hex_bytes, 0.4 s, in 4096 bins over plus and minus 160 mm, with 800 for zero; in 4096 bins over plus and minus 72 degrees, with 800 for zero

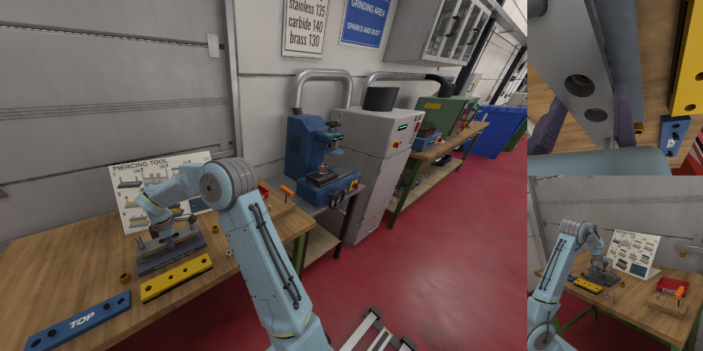R -337 519 444, 0 100 0, 56 0 -83, 54. Base. Camera 585, 0 48 88, 100 0 0

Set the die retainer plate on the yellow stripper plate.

7FF7FD66F80080080063E800800800
